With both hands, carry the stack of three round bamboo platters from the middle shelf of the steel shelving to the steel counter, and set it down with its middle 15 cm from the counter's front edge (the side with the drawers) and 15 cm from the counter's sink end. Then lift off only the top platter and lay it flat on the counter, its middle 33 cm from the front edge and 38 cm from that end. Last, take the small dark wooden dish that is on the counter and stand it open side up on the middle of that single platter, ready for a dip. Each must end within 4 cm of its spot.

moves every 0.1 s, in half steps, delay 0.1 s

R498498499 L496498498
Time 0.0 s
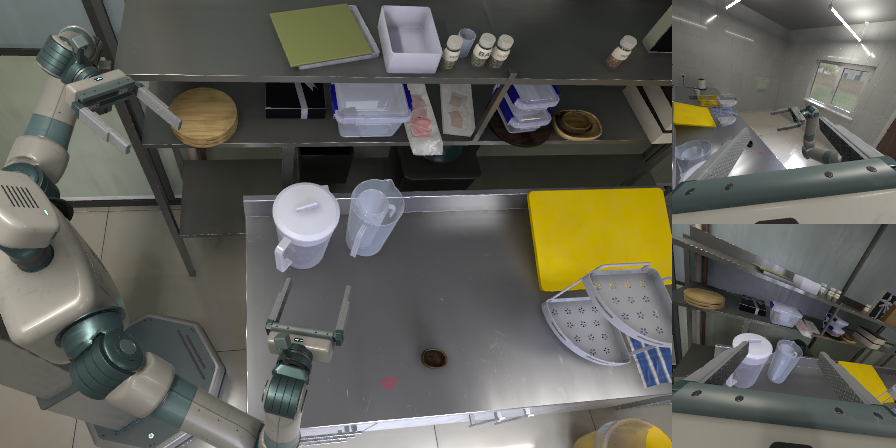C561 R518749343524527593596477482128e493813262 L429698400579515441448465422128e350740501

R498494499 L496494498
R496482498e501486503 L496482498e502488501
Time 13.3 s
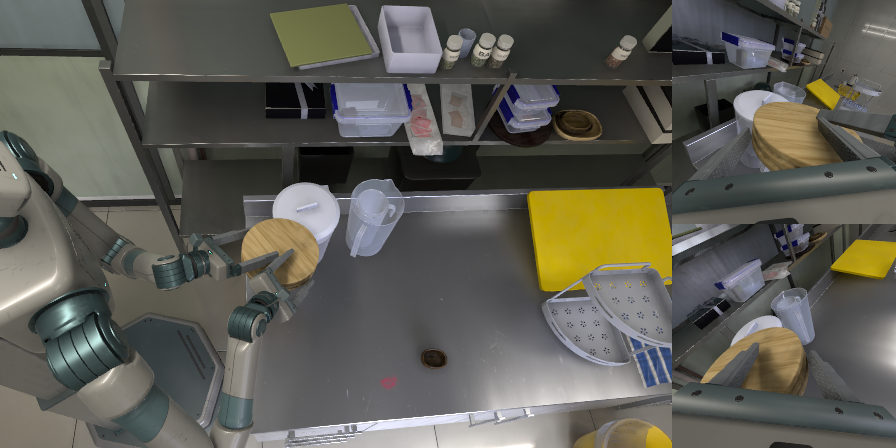C561 R510798368547549573555549432091e459803243 L485797385581535547558462428123e373826390

R497554396511526509500e353522436 L560554369493548490500e500500524
R495556397512528507500e321550476 L556556367493550490500e505500528
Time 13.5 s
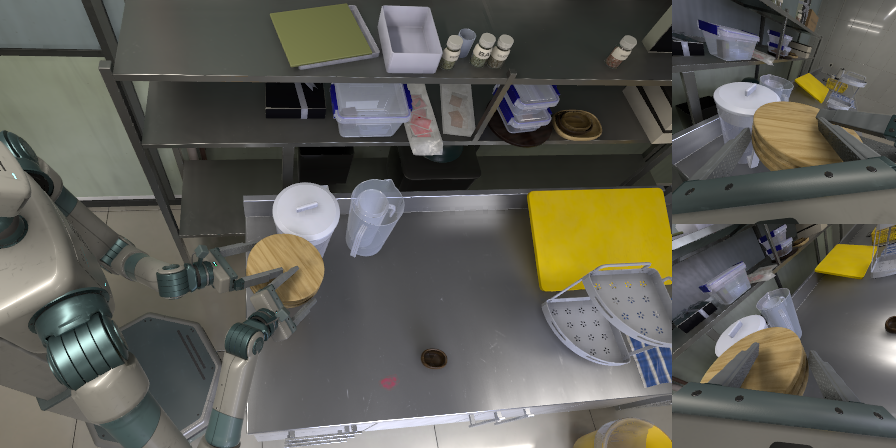C561 R512802360552549570550549429091e454803238 L488801379584535542553462424123e373826390

R492558398512530507500e296564513 L553558368491552492500e510498533
R490558399513532506500e289564543 L548558366490552493500e514496537
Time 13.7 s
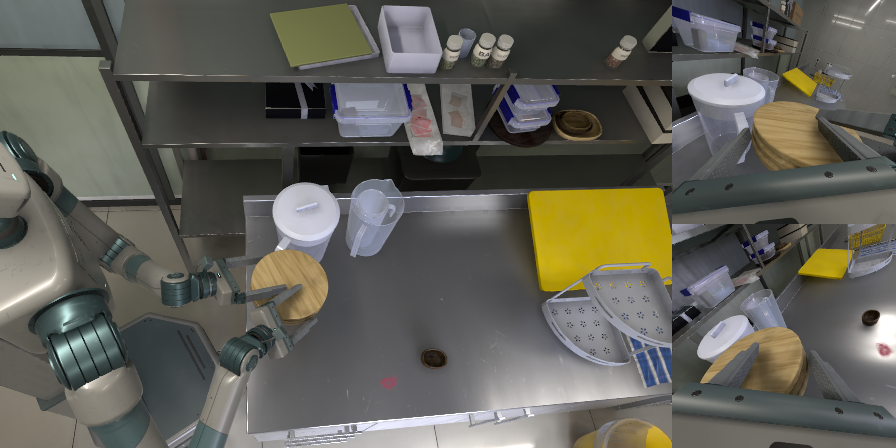C561 R515809346560549563541549423091e431809236 L493808368589534530543462418124e373826392

R487558400513534506500e295556569 L545558367490554493500
R483560405513534506500e306548594 L541558367492554494500
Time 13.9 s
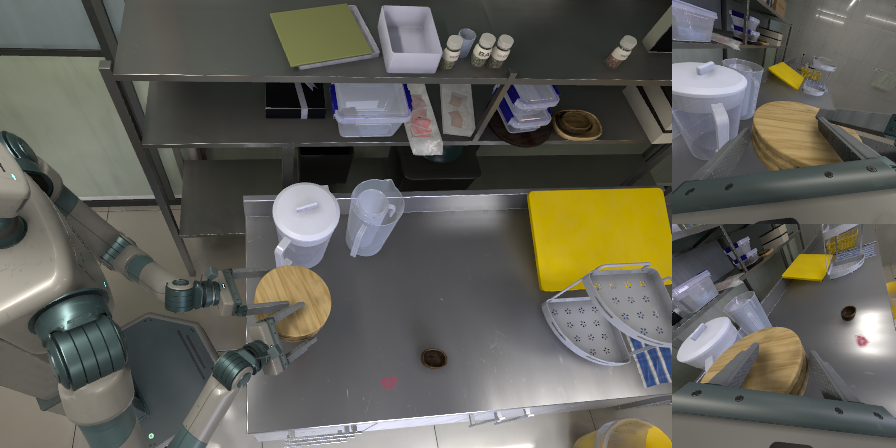C561 R516814335567549556532548419091e413814241 L496814359592534520533462414123e374825394

R482560411515534506500e324538613 L537558370492556494500
R480558421514532504500e349528621 L530554376492554494500
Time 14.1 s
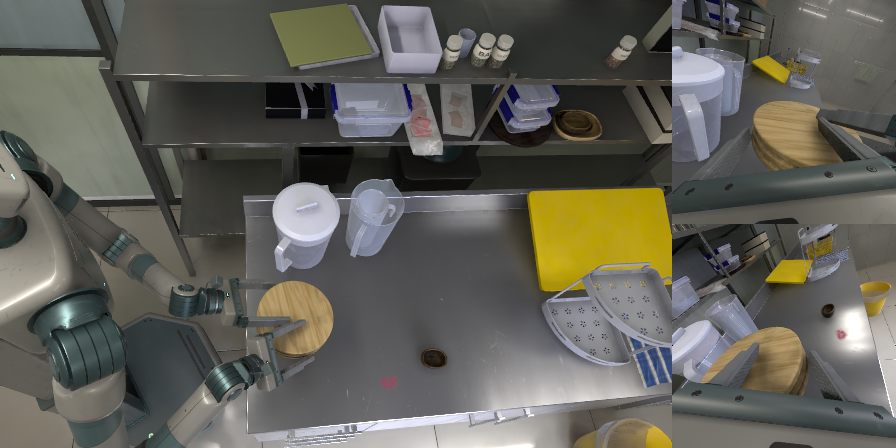C561 R516819326572549549525548416091e404816245 L499819353593534511525461411123e375825396

R481554433514530502500e376520623 L524552381491550496500e542484543
R481548448514526502500e405512611 L518544394491544496500e543484536
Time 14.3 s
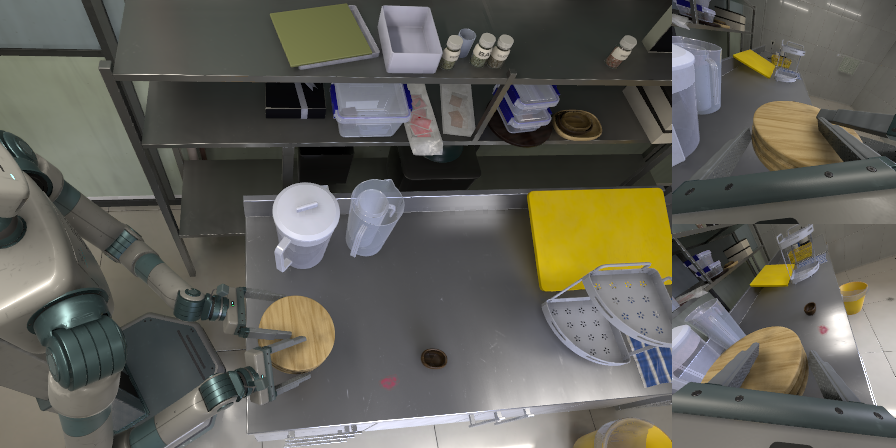C561 R515825317577549541515549414091e390819255 L502824345594534500514462409123e377824399

R483540464514522502500e431508597 L512538407491538496500e540484528
R485532485514514502500e455504572 L508528423491532496500e527488518
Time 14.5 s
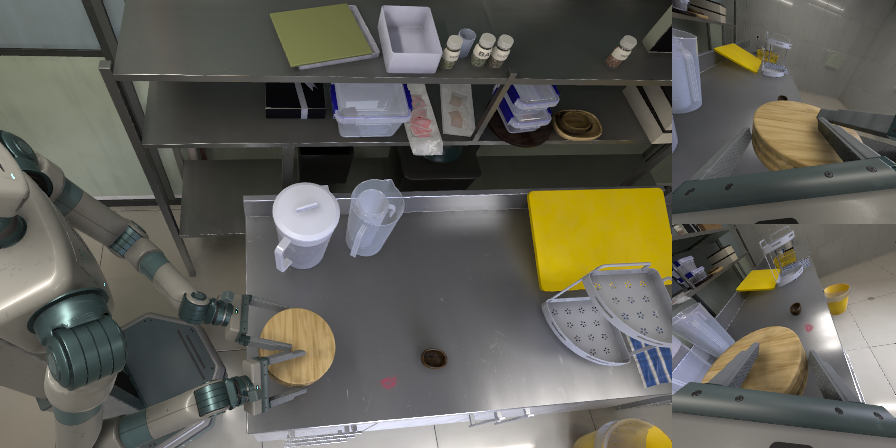C561 R514830309581549533506549413091e381820266 L504830338593534490505462408123e380823402

R488524501513508501500e473502552 L501520437490526498500e518492510
R491510516e488500527 L498506449e513494506
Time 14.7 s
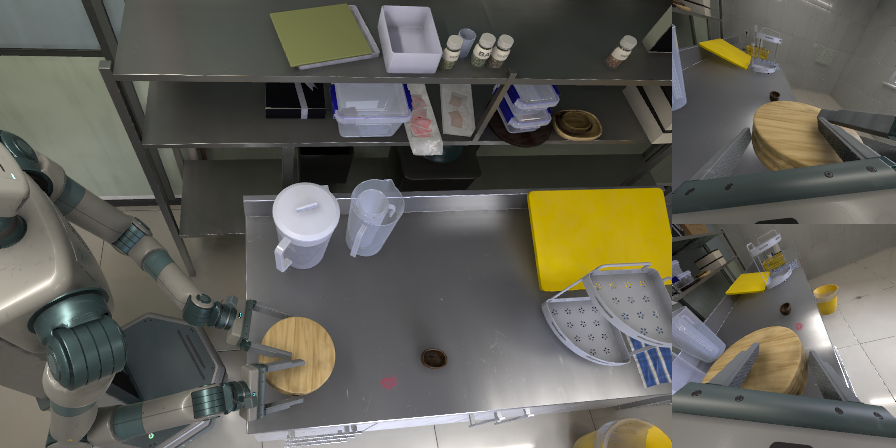C561 R513834304583549528500549413091e376821273 L505834334593534484498461408123e382822404

Re498500510 L495496456e510496502
Le510496502
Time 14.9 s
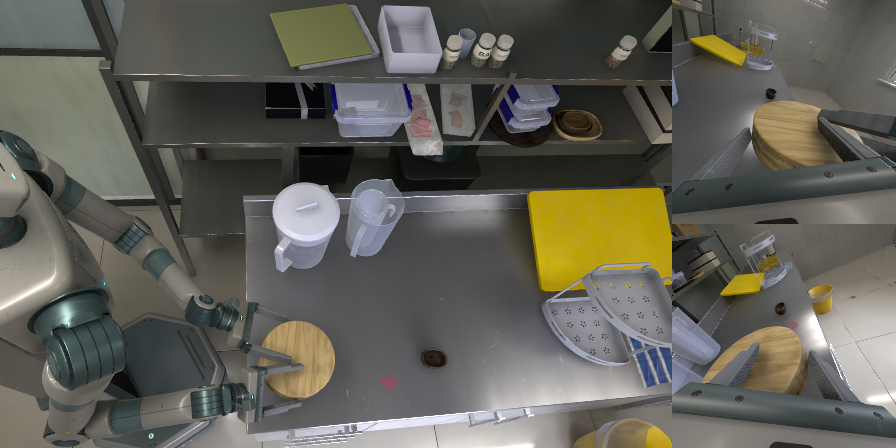C561 R513836303583549525497549413090e374821277 L505836333592535481496461408123e382822404

hold
hold
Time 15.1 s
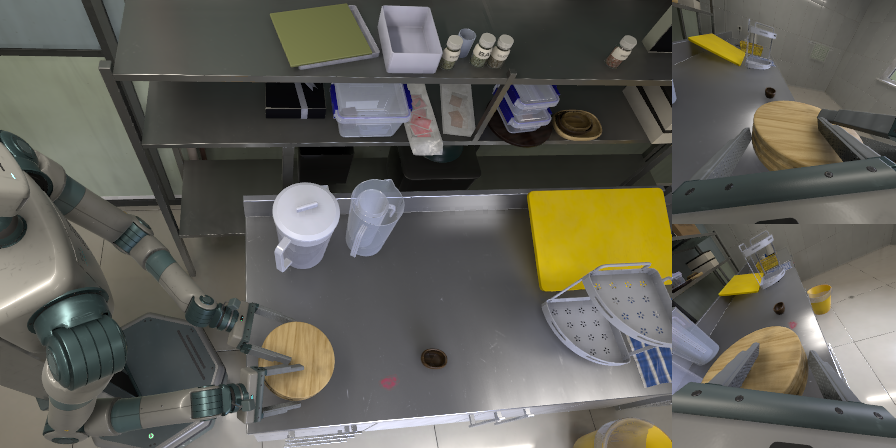C561 R513837302583549525497549413090e373821278 L505837333592535481496461408123e383822404

R497490531
R497496531e504508491 L495492463e508504501
R495508531e504520491 L495504463e508518501
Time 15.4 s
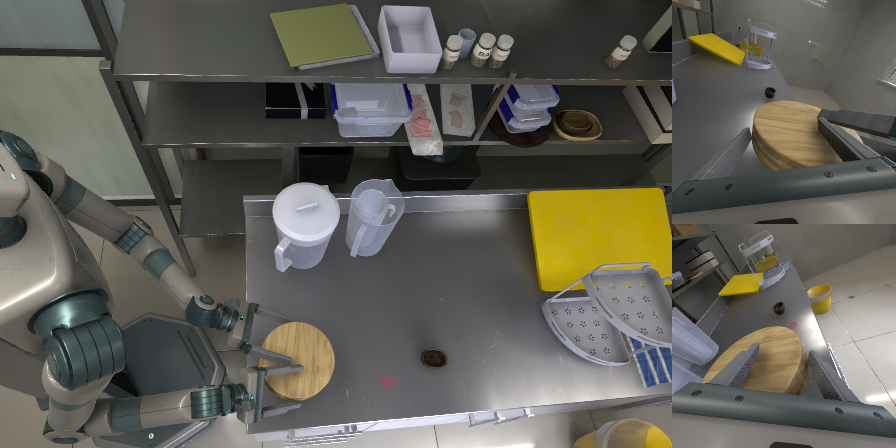C561 R513837302583549525497549413090e373821278 L505837333592535481496461408123e383822404

R495526531e504536491 L495522463e508534501
R495540531e502546490 L495536463e506544501
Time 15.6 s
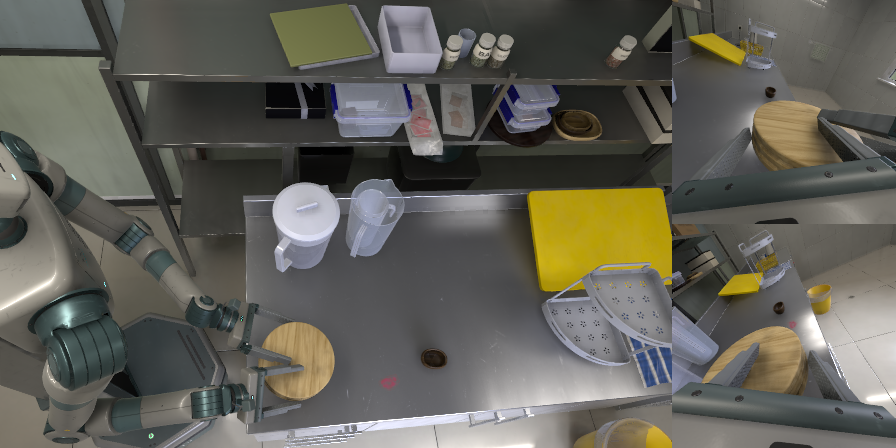C561 R513838302583549525497549413090e373822278 L505838333592535481496461408123e383823404

R497550531e502550490 L496546463e504550500
R495550531e502550490 L496546463e505550498
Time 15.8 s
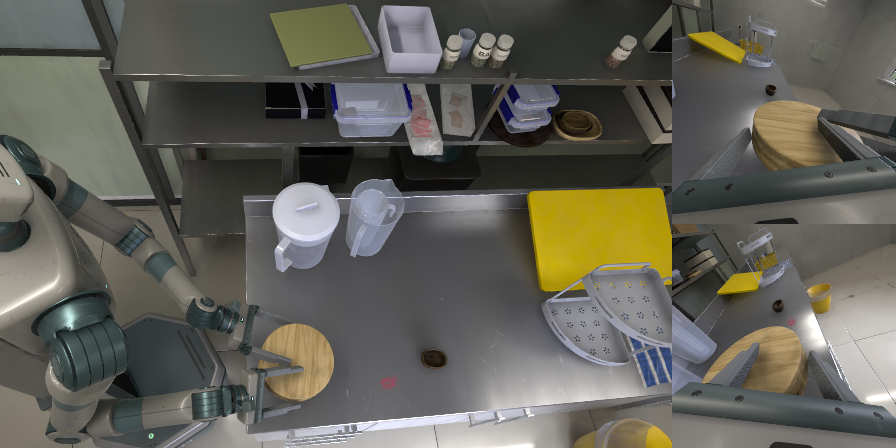C561 R513842302583549525497549413090e373826278 L505842333592535481496461408123e382827404

R495546531e504550491 L495542463e506550501
R495542531e504550491 L495536463e506548501
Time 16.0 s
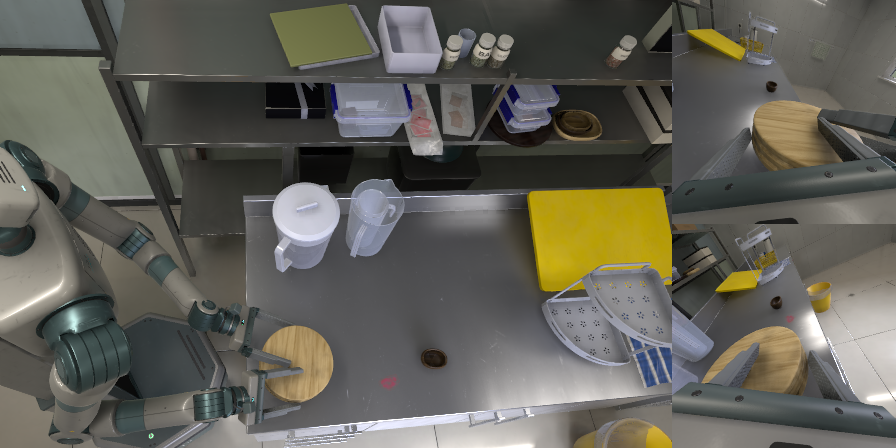C561 R513849302583549525497549413090e373832278 L506849333592535481496461408123e382834404

R495540531e505550489 L495534463e509548500
R497538531e507552490 L495534463e508548501
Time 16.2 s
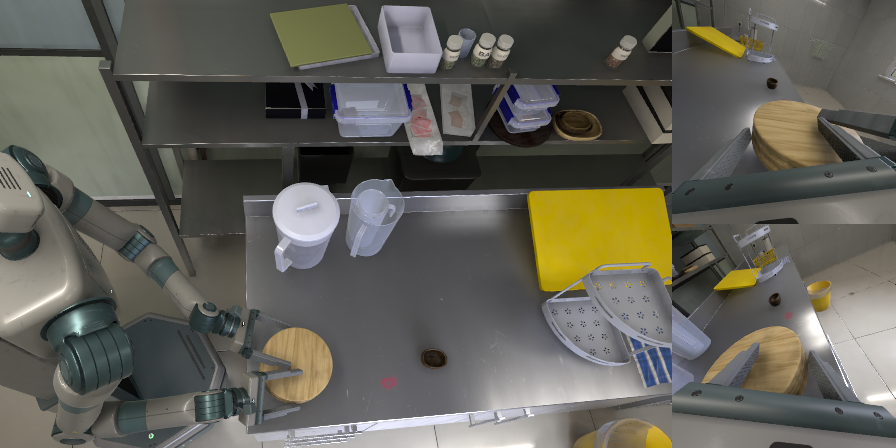C561 R513853302583549525497549413090e373835278 L505853333592535481496461408123e382836404

R497540531e505552489 L497536462e508548501
R497536531e507552490 L497532462e510548502
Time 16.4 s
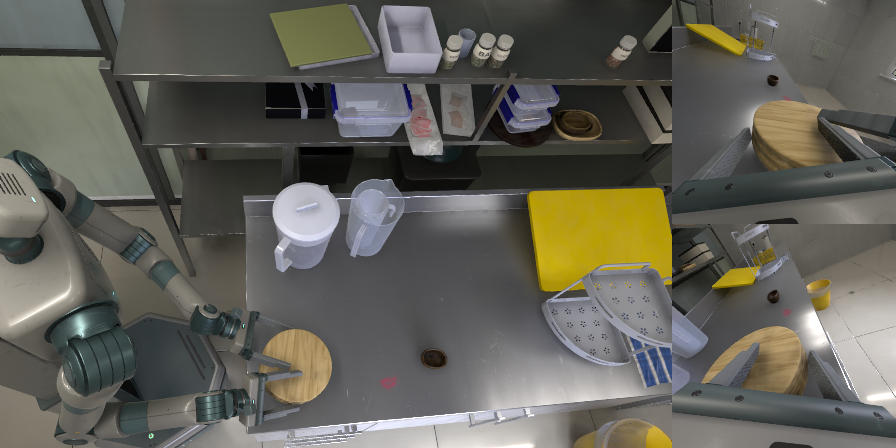C561 R513858302583549525497549413090e373841278 L505858333592535481496461408123e382843404

R495538531e505552489 L495532463e510548502
R495538531e505552489 L495532463e510548502
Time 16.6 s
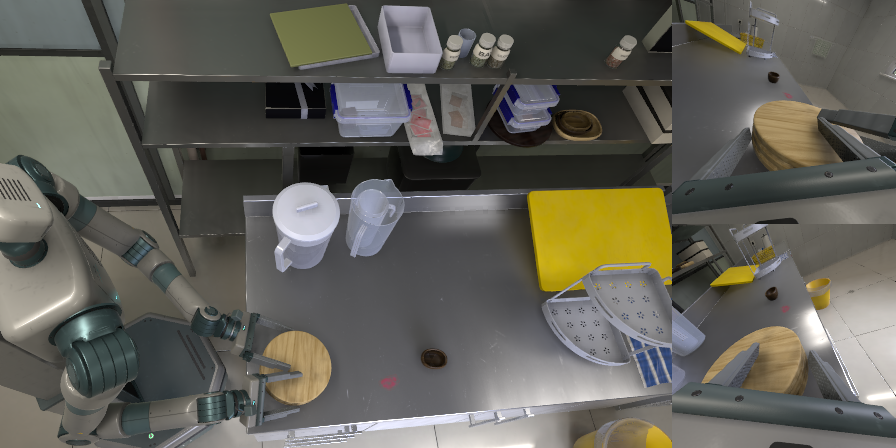C561 R513862302583549525497549413090e373846278 L505862333592535481496461408123e382847404

R495534531e507552490 L495530463e510548502
R497522531e507548490 L497518462e514542504
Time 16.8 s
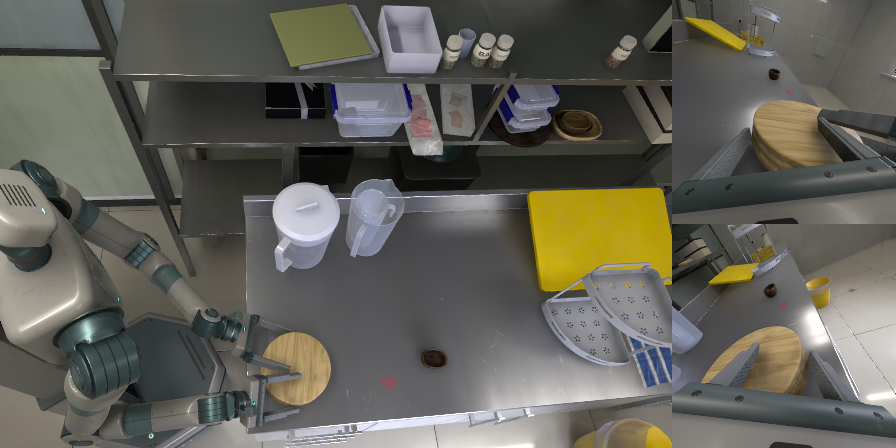C561 R513866302583549525497549413090e373848278 L505866333592535481496461408123e382850404

R497506531e508530491 L497502462e512524503
Re507514490 Le510508502
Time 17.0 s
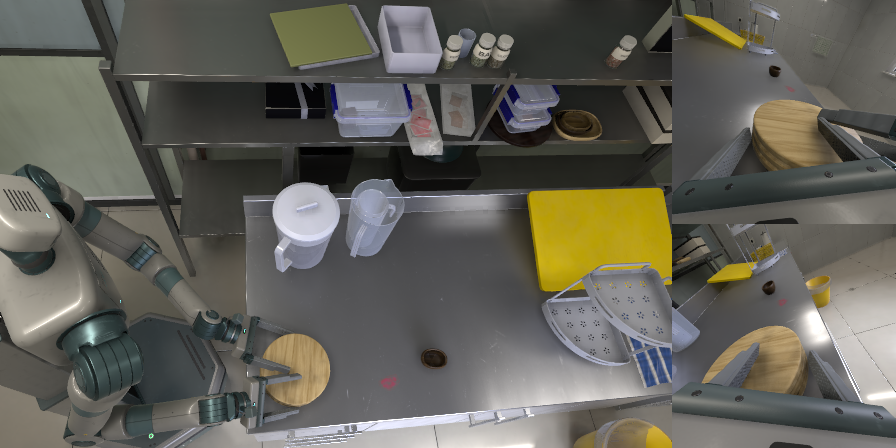C561 R513870302583549525497549413090e373854278 L505870333592535481496462408122e383855404

hold
hold
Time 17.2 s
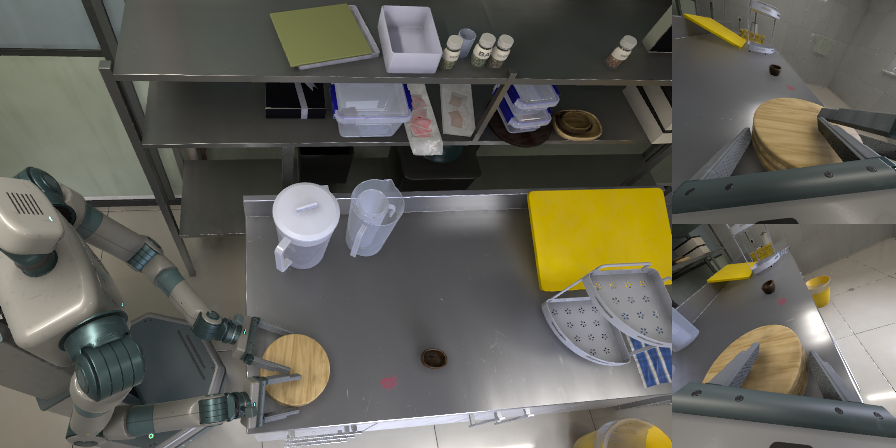C561 R513870302583549524497549413090e373854278 L505870333592535481496462408122e383855404

R495504531 L495496463
R496512529 L494504464
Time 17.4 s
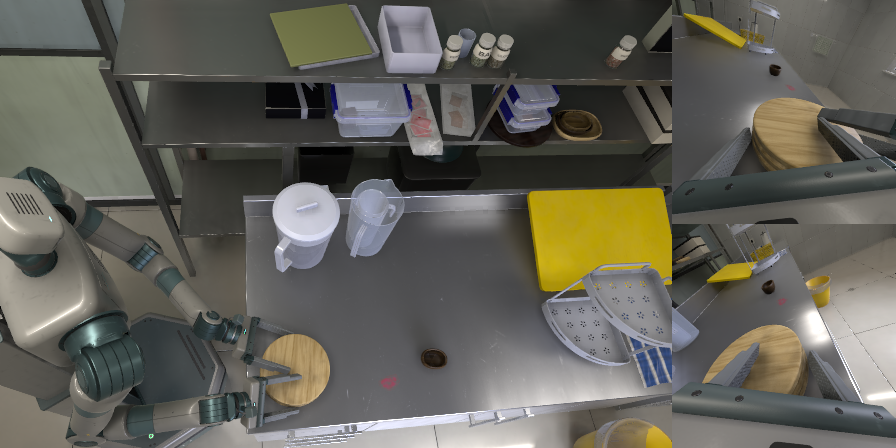C561 R513870302584549525497549413090e373854278 L505870333592535481496462408122e383855404

R497512523513494499500 L495504472491510496500
R499502513509496500500 L493496482492508499500
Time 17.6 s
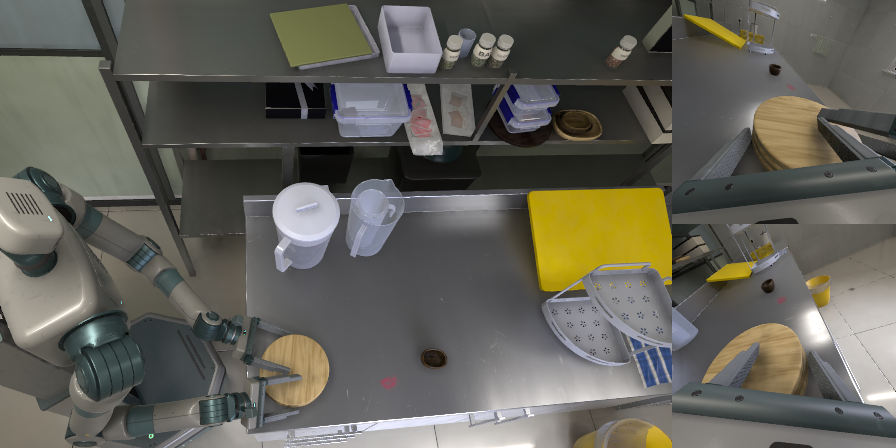C561 R513872302584549525497549413090e373854278 L505871333592534481495463407121e382856404

R501496503506498501500 L492496492494504499500
R501496494503498499500 L492496503496502500500
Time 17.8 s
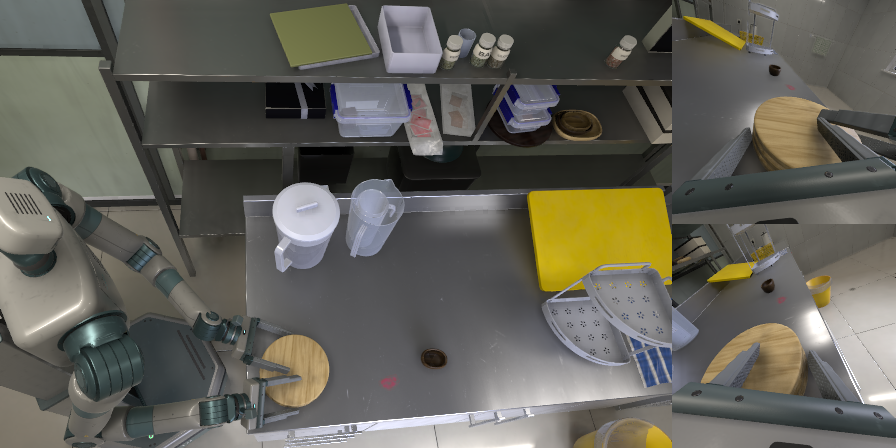C561 R513872302584549525498549413088e373854277 L505871333592534481495463407120e382856404

R501496494 L494496504
L494496504498502499510
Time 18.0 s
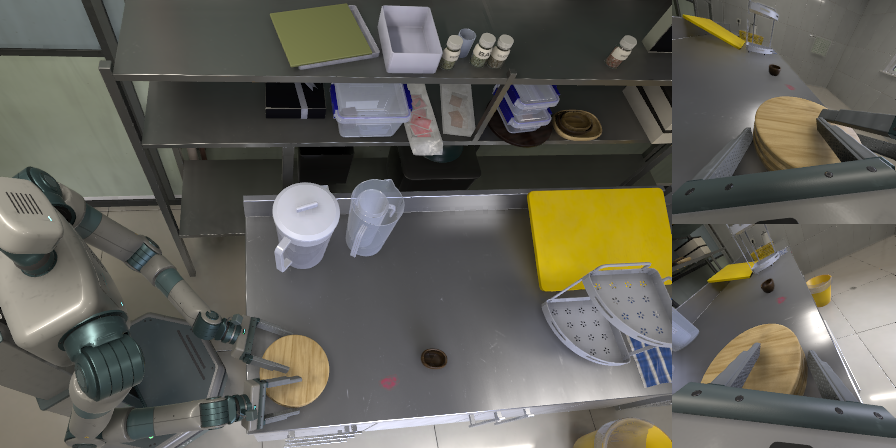C561 R513872302583549526498550413086e373854276 L505871333592534480495461408118e381856404

L497498503500500500500
R498498499 L497500501500500500496
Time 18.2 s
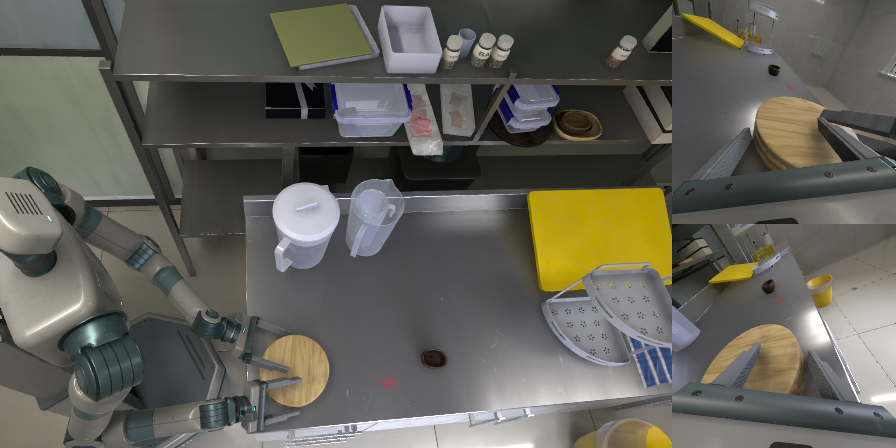C561 R513872301584548527499550414086e373854275 L504871333592534480494461408128e381856405

hold
R498498499 L497498501
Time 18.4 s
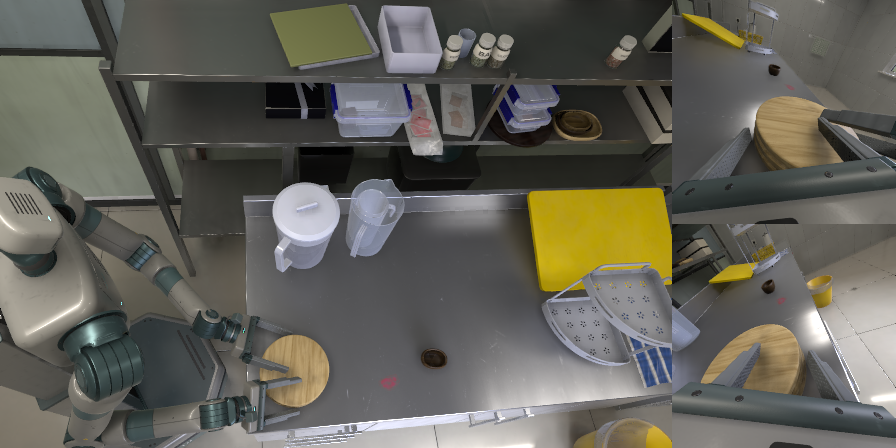C561 R513872301584548526499550414086e373854275 L505871333592534480494461408118e381856405

hold
hold
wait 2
